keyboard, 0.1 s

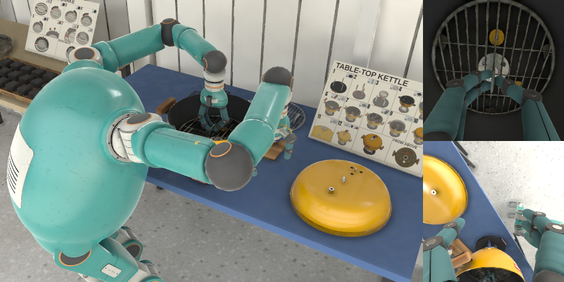R 150 733 962, -1 100 0, -85 -1 -53, 101, tips 0 -60 145, 12 58 147, -12 58 147. L 2 826 1271, -2 100 -1, 89 1 -45, 3, tips 0 10 144, 12 -10 145, -12 -10 145. Base. Camera 987, 0 57 82, 100 1 0

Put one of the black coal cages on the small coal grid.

L> r9 z12 thumb 0 1 0
